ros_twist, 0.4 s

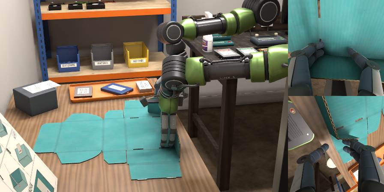R 345 -139 50, 33 0 -94, 92 -24 33, 35, tips 0 -28 146, 12 24 146, -12 26 147. L 376 62 20, 8 1 -100, 0 -100 -1, 59, tips 0 38 145, 12 -37 147, -12 -39 146. Base. Camera 513 1135 596, -6 -92 -38, -100 8 -2

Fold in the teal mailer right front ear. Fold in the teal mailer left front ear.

right_twist: {linear: {x: 0.014, y: 0.101, z: 0.003}, angular: {x: 0.08, y: 0.07, z: -0.69}}
right_gripper: {position: 0.037}
right_thumb: {thumb_x: 0.000, thumb_y: 0.000, thumb_z: 0.000}
right_index: {index_x: 0.000, index_y: 0.005, index_z: 0.001}
right_middle: {middle_x: 0.000, middle_y: 0.000, middle_z: 0.000}
left_twist: {linear: {x: 0.000, y: 0.000, z: 0.000}, angular: {x: 0.00, y: 0.00, z: 0.00}}
left_gripper: {position: 0.060}
left_thumb: {thumb_x: 0.000, thumb_y: 0.003, thumb_z: 0.001}
left_index: {index_x: 0.000, index_y: 0.000, index_z: 0.000}
left_middle: {middle_x: 0.000, middle_y: 0.002, middle_z: 0.002}
cmd_vel: {linear: {x: 0.000, y: 0.000}, angular: {z: 0.000}}
